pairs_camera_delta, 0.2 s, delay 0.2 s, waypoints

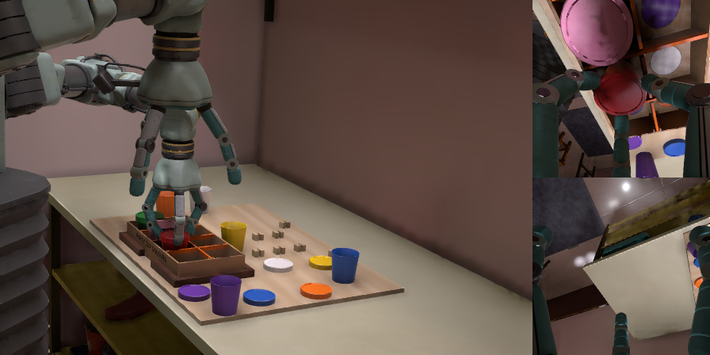R -123 -7 1155, -6 97 25, 42 -20 88, 142, tips 0 -82 147, 71 41 147, -71 41 147. L -172 105 1674, -5 97 25, 74 -13 66, 49, tips 0 31 145, 30 -16 146, -29 -16 145. Base. Camera 598, 6 -97 -25

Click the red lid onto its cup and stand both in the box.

R: position x=+0 y=+0 z=+0 | L: position x=+0 y=+1 z=+0 rotation rx=-0.1 ry=+0.0 rz=+0.0 grip=-3 thumb thumb_x=+0 thumb_y=+1 thumb_z=+0 index index_x=+0 index_y=-1 index_z=+0 middle middle_x=+0 middle_y=-1 middle_z=+0 | base forward=+0 left=+0 turn_left=+0.0
